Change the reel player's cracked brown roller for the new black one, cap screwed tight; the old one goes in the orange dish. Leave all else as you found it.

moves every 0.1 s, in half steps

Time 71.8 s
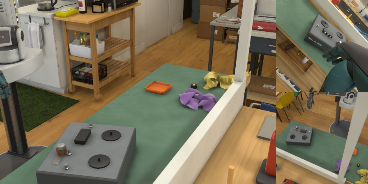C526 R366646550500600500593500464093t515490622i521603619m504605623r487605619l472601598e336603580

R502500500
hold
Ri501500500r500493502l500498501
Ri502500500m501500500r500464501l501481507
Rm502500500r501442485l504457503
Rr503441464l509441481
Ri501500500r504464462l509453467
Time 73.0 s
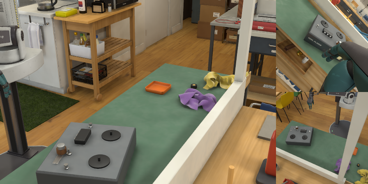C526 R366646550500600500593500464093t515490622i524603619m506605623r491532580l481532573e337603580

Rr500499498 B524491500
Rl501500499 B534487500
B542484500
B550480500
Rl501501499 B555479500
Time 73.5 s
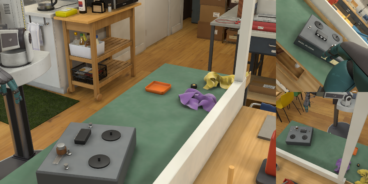C526 R382646535500600500593500464093t515490622i524603619m506605623r491531579l481532571e353603565

B557478500
B558478500
B555479500
B550481500
B542484500
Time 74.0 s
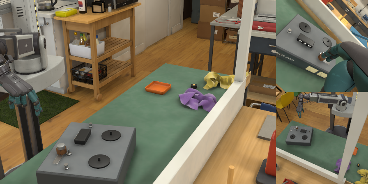C526 R406646513500600500593500464093t515490622i524603619m506605623r491531578l482532570e376603544

B533487500
B522492501
B511496501
hold
hold
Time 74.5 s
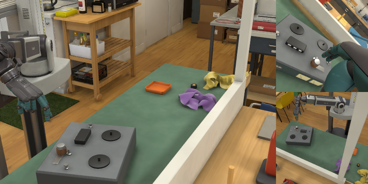C526 R415646506500600500593500464093t515490622i524603619m506605623r491531578l482532570e385603536

hold
hold
hold
hold
R502502500e500500500
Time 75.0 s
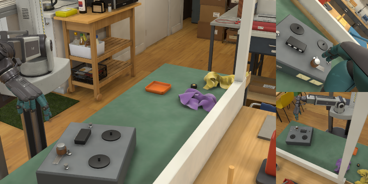C526 R415646506500600500593500464093t515490622i524603619m506605623r491531578l482532570e385603536

Re498498500
Re500496502
Re500496502
Re500494502
Re500492502
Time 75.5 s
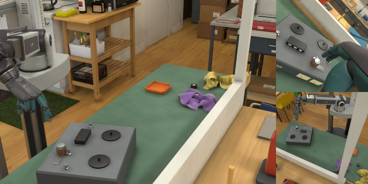C526 R414646506500600500593500464093t515490622i524603619m506605623r491531578l482532570e385601536

Re500494502
R502500502e498496502
Re499494504
hold
hold
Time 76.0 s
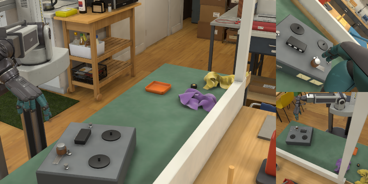C526 R414646506500600500593500464093t515490622i524603619m506605623r491531578l482532570e385600537

R504498499
hold
hold
R508502497500516500500t500501500m500499500
R515506494500534500500t500504500i500497501m500496500
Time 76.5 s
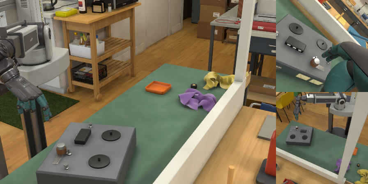C526 R415646506500600500593500462093t515490622i524603619m506605623r491531578l482532570e385600538

R525512490500552502500t500508500i500494502m500493500
R530514487500568502500t500510500i500491503m500490500
R534514487498576500500t500510500i500492502m500489500
R536516485498578500500t500510500i500492502m500489500
R536516485498578500500t500505500i500491501m500495500
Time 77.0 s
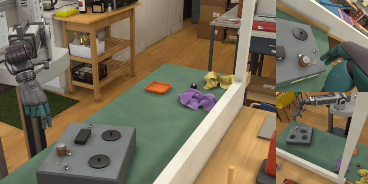C526 R422650503500600501556501417075t515502622i524593622m506592623r491531578l482532570e399604548

R536516485498580500500t500503500m500495500
R534516485498578502500i500496500
R536516485498580502500t500502500
R536514483498580502500t500503500
R536516483498578502500i500498500m500498500r500500499
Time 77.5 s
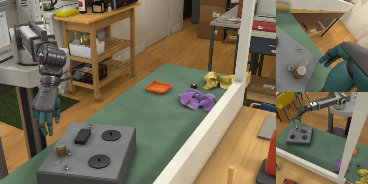C526 R431654499501600501483501401062t515508622i524585623m506586623r491531578l482532570e423607548

R536518483500580502500t500509499i499495500m500494499r500499496l501499498
R536516485500580502500t500501500i500501500m501500500r500500499l500500501
R534514485500574502500i500502500m500502500l500500501
R530516485500568502500r500500501
R523512489500552502500t500498500m500501500
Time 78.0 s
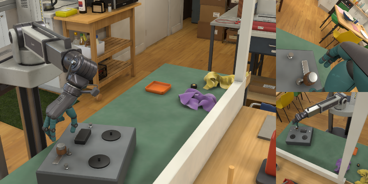C526 R440659494500600500418500443059t515511622i524585623m506585623r491531578l481532570e447611534

R515506494502534502500
R508502497502518500500
hold
hold
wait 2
R504500499
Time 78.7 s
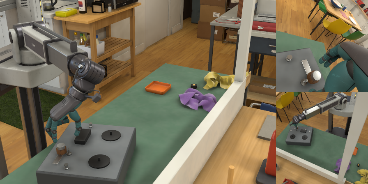C526 R442660493500600500410500457060t515510622i524585623m506585623r491531578l481532570e451611529

hold
hold
hold
R490510501t500504500i500495500m500497500
R480520503500498500500t500507500i500492500m500493500
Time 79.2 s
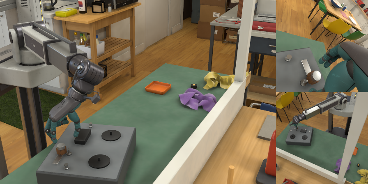C526 R441662493500600500410500457056t515512622i524582623m506583623r491531578l481532570e451612529

R480522503t500510500m500490500
R484522502t500509500i500495500m500495500
R492522501i500495500m500495500
R498520500t501507498i499493500m500494499r500500498l501500499
R500520500t500493500i500499500m500499500r500500499l501500500
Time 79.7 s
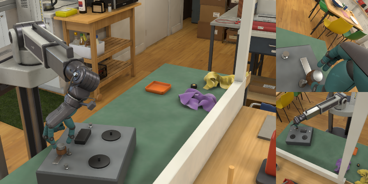C526 R438668494500600500410501456033t516524621i523572623m506572622r491531577l482532570e447617530

R500518500t499495500i501500500m500500501r499500500
Rt499499501i501501500m500501501r500500501
R502502500t501518496i499491499m500492498r500500499l501500499
Rt503535488i498482497m499483494r500499496l501500497
Rt500498500i500502500m500502500r500500499l500501501
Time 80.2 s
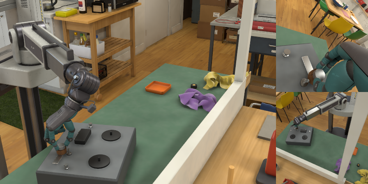C526 R438670494500600500410501456019t515532620i523565622m506566621r491531576l482532568e447619530

R502500500500500502500t500494503i500504501m500504502r500500501
R500502502497500508500t501501501i500499500m500500501r500500501l501500501
R502504502494500513500t501515496i499491499m500491498r500499496l501499497
R502504502495500509500t504534485i498481495m499481493l502499496
R502502502t507545470i497474490m499475487r500499496l502499496
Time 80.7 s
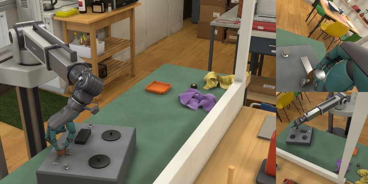C526 R437670494494600497410494456018t515532621i523565623m506564622r491530575l482531567e450622531

Rt508546468i496472489m499476487r500499496l502500496
Rt508546468i495472489m500475487r500499496l501500496
Rr500499496l501499496
Ri493471488r500499496l501500496
Rt509544468r500499496
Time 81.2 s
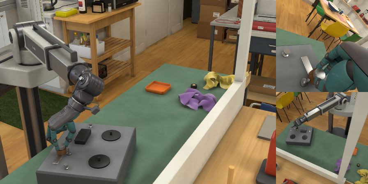C526 R438670494494600497410493456014t514534620i524564623m504562622r492529569l484531560e450622532

Rr500499496l500500498
Rr500500496l500500498
R500500498500498500500
R500500498500488500500
R498500498500476502500i494470487r500500497
R500500498500470502500
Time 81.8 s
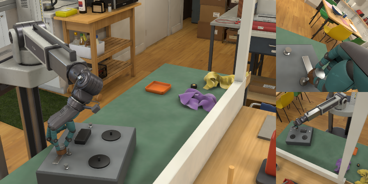C526 R438670494494600497413493450014t516534620i525564623m504561621r492528566l483531557e448622534

R500500498498470500500
R500500498498470500500
R501500496500470500500
R501500496500468500500m501481489r500501498
R503500495498468500500
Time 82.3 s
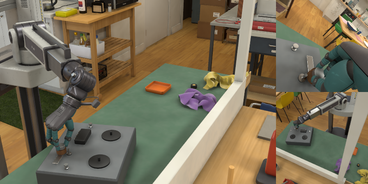C526 R437670495495600495433493426013t522534620i523565623m504558620r492528564l483531556e442622541

R503500495498468500500
R505500493498470500500t498544468i496468486
R505500495498470500500
R507500495498468500500t495545468m499484490
R507500495498468500500
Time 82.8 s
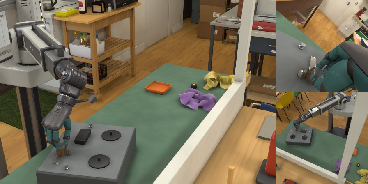C526 R436670495496600493456492410013t526534620i523565623m506557620r492529564l483531556e434622545

R509500495498468500500
R509500495498468500500t493545468m498485491
R509500495496468501500
R510500497496468501500
R506500497498470500500t501545469i495471488m496478488
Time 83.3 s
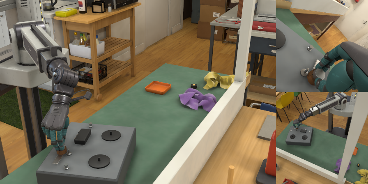C526 R437670494498600491484491402015t508534619i525562622m510566623r492529564l483531556e428622548

R499500496500482498500t510542472i495474489m494472486
Rt518540474m496470484
R496498499500498500500t522539475m499471484
hold
Rt525539474i496476489m497474484
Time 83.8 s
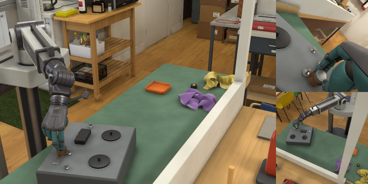C526 R438670494499600490492490401009t498538616i523560622m507563622r492529564l483531556e425622548

Rt526540474
R498498502500498500500t520530485i496482493m498481490
R500494500502486500500t505510497i498495499m499494498r500500499
R500490500502474502500t498500499i499500500m499500500r500500501l501500500
R500488500502468502500t498500499i499499500m500501500r499500500l499500500
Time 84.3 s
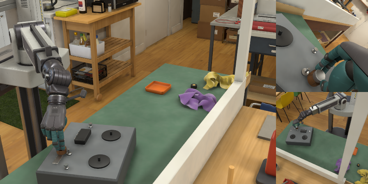C526 R437670494500600491502491400012t500536618i525562622m507564622r493529564l483531556e422622548

R502488500502468500500t498500499i498499499r500500499l499500500
R502490500504468499500t500499500i499499499m500501500r500500499l501500500
R500492500504468499500t500497500i500501499m500503500l501500500
R502494500504468499500t505490502i500508500m500507500r500500503l501499504
R504496499506468501500t510488504i500512501m499507500r499501507l500500509
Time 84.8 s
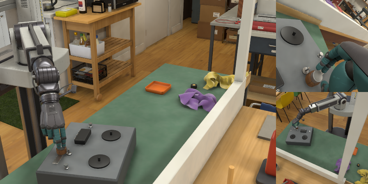C526 R437667494501600495532495405020t500532617i524566622m507569622r493529565l483530557e415619544

R504496497508468503500t511491504i500509501r499501505l500501507
R502498498508472503500t509495503i500504501m499501501r499500503l500501505
R502502500504484501500t506498501i500500501m500499500r500501503l500502507
R502504500i500498500m500499500r500501503l500501506
R502506500r500501503l500501506
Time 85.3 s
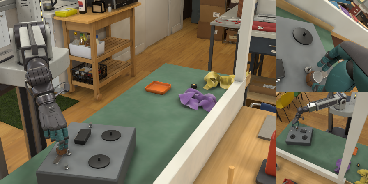C526 R437667494500600500550500414035t513523621i524574623m506572623r492530574l482531567e412618539

R502508500t501500500r499501503l500501502
R502508500l500501502
R502506500r500500501
R502504500
hold
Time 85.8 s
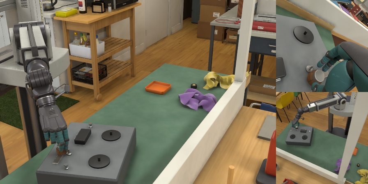C526 R437669494500600500550500413034t514523621i524572623m506572623r491531578l482532570e412619539

hold
Rt501499500
R502500500500502500500t501500500
R502502500500512500500t501506499i500497500m500497499r500500498l501500500
R502502500502548502500t500501500i500499500m500499500r499500500l500500501
R504502499502584502500t500502500i500499500m500499500r499500500
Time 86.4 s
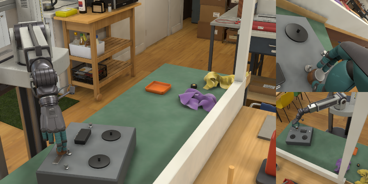C526 R437670494500600501526501403030t515525621i524571623m506571622r491531578l482532570e415619541

R504500501498598500500t501509498i499495499m500495499r500499497l501500498
R504498499498600502500t500501500i500499500m500499500r501500500l501500500
R504498499500602502500t499497501i500501500m500501500
R504500497500604502500i501501501m500501501r500500501
R502500498501602504500t500502500i500499500m500499500
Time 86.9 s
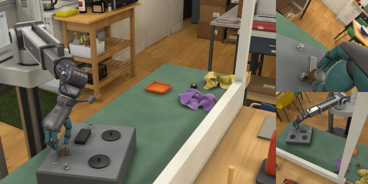C526 R437670494501600500435501424029t515525622i524570623m506569623r492531578l482532570e437619540

R502500500501602504500t501511498i500495499m500495499r500499496l501500498
R504500499500602502500t500502500i500496500m500498500r499500500l500501501
R504500499502602502500t500498501i500497501m500497501r500500501
R502500498502602502500t501501500i500501500m500501500
R502500498502596502500t501510497i499497498m500496498r500500497l501500499
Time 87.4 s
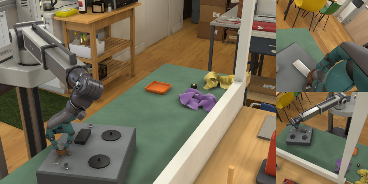C526 R437670494501600499401501511022t515529622i524566623m506566623r491531578l482532570e451619519

R502500500502562502500t502520493i499491497m499491496r500499496l502499496
R500500500502524500500t503521492i499489497m499489496r500499496
R500498500502504500500t503517495i499492499m500491498r500499496l502499496
R502498502502488500500t503515496i499494499m500493499r500499496l501499496
R502498502502448500500t503514496m500494498r500499496l501499496
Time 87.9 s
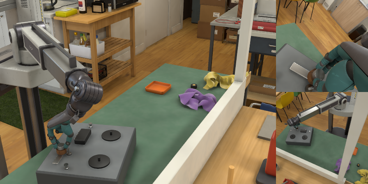C526 R438670494501600500402501520018t515532622i524565623m506565623r492530573l483531564e452619512

R500500500500406500500r500499496l501499496
R502500500500388500500t501515495i499493498m500493497r500499496l501500496
R502500500498382500500t502517494i499492498m500492497r500499496
R502500500498382500500t502519493i498491498m500491497r500499496
R502500500498384500500t503520492i498491498m500490496r500500496l500501498
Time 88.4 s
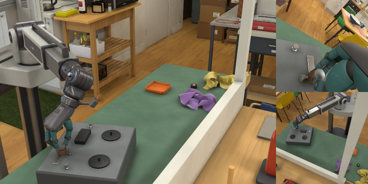C526 R437670494500600502436501423018t515531622i524565623m506565622r492528568l484530558e442619536

R502500500498384498500r500500496
R502500500498382498500t502520492
R502500500498384498500
R502500500499388496500r500501497
R502500498499390496500
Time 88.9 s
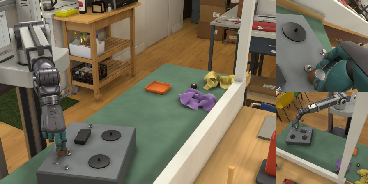C526 R437670494498600501539502408018t515532621i523565623m506565622r492529565l483531556e417619542

R504500497499388496500
R504500499499388496500
R504500499500386498500
R504500499502384498500
R506498499504382497500
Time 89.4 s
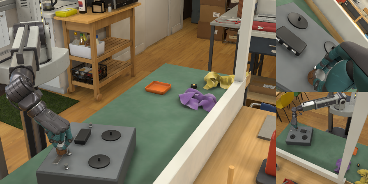C526 R437670494499600499600501492018t514531621i523564623m506564622r492529564l483531556e404619520

R506500499504382497500
R506500499502382498500
R504500499502382500500
R504500501504388501500t502518493i499493498m500493497
R506498501504420501500t501508498i500497499m500497499r500500499
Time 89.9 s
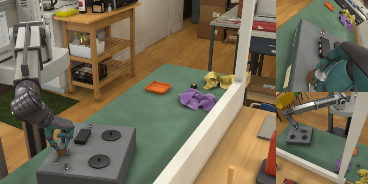C526 R437670494500600499555501584018t515531622i523564623m506564622r492529564l483531556e416619494

R506498501502464502500t499500500i500501500m500501500r500500501l500501500
R504500501502488500500t499500500r499500500l499500500
Rt499500500i500501500m500501500r500500499l500499500
R502500502t499500499i500501500m500501500r500500499l501500500
Rt499499499i500502500m500503500l501500500
Rt500497499i500503500m500504500
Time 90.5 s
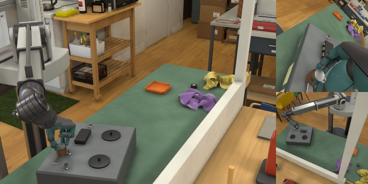C526 R437669494501600500546500589024t515528622i524567623m506566622r492529564l483531556e420619491

Ri500502500m500502500
R502500500500502502500
R502500500500504502500i500501500m500501500r500500503l500500502
R502500500500524500500r499501510l499500507
R502500500500568500500t500499501l499500510
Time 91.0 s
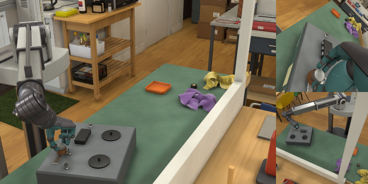C526 R437670494500600500554500584029t515525621i524569623m506569622r492529568l483531559e418619492

R502498500500602500500i500501501r499502508l500500510
R500498502498614500500i500501500m500501500r500502505l500501508
R500498502498618498500r500501503l500501502
R502498502498618498500l500501502
R502500502498616500500l500501502
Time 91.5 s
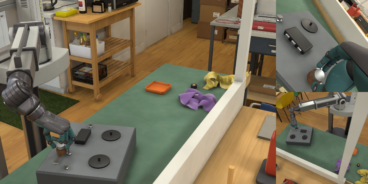C526 R437670494499600501600501495031t515524622i524570623m506571622r491531578l482532569e404619515

R502500502498618500500
R502498502498618500500
R502498502496612501500
R504500501496612501500
R504500499496612503500
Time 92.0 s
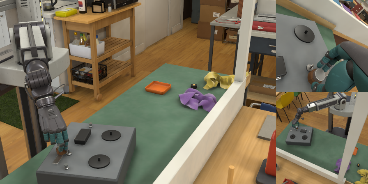C526 R437670494500600502541502409031t515524622i524570623m506571622r491531578l482532570e413619540

R504498499498612502500
R506498499498612502500
R504498499499616504500t500502500m500499501
R504500497499618504500i500501500m500501500
R504500497499616504500t501507498i500499500m500498499r500500498l501500499
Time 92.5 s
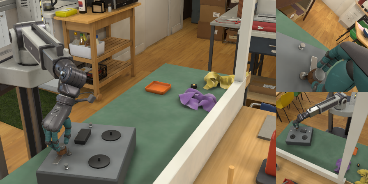C526 R437670494502600501437502422030t515526622i524571623m506570623r491531578l482532570e438619539

R502500498501616504500t500502500i500501500m500498500r500501500l500500501
R502498500503616504500t500504500i500497500m500495500r499500500
R502498500502618502500i500494501m500497501r500500501
R502500498502608502500t500504500i500491500m500496500
R502500498502564502500t500499500i500496500m500495500r500500499
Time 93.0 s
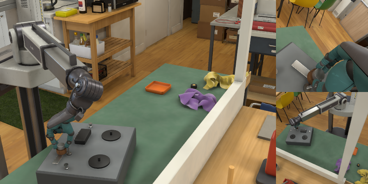C526 R437670494501600499402501519021t515530622i524566623m506566623r491532579l481532571e452619514

R502500498502524502500t500501500m500499500
R502500500502504502500t501508497i499496499m500497498r500499497l501500498
R502500502502486500500t502514495i499494498m499495497r500499496l502499496
R502500502502442500500t502511497i499495499r500499496
R502498502500402500500i499494499m500495499r500499496l502500496
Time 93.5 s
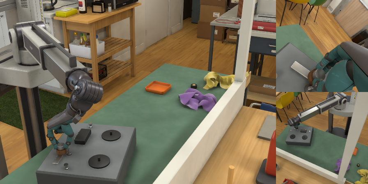C526 R437670494501600500402501519018t515531621i524565623m506565622r491531576l482531568e452619515

R502498502498386500500t500511497i499493499m500495499r500499496l502500496
R502498500498382500500t500512496i499492498m500494498r500499496l501499496
R502498500498384500500t500513495i498491498m500493497r500499496l501499496
R502498500498382500500r500499496l500499496
R502498500498382498500t501514495r500499496
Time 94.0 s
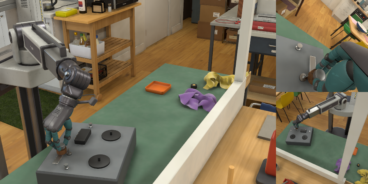C526 R437670494500600502446501416018t515531622i523564623m506564622r492529570l483530560e437619540

R502498500498382498500m500494498r500499496l500500498
R502498500498386498500r500500496l501501498
R500498500498388498500
R500498498498388498500r500500496
R502500498500390498500
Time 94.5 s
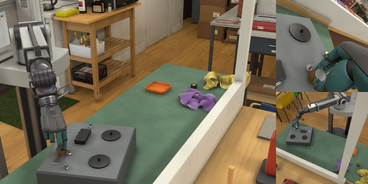C526 R437670494498600501541501409018t515531621i523564623m506565622r492529566l484531557e413619539

R502498498499386496500
R502498498501384496500
R504500497502382498500
R504498497502382498500
R504498497502382498500
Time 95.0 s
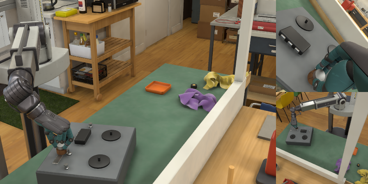C526 R437670494499600499600501495018t516531622i523564623m506564622r492528565l484531556e404619513

R504500499502384498500t499514495i500493498l500500501
R504500499502382500500
R504498499502386502500t499512496i499494499m500496499
R504498499502426502500t500505499i499498500m500499500r500500499l501500500
R504498499502468500500t501500500i499500500m500500499r500500501
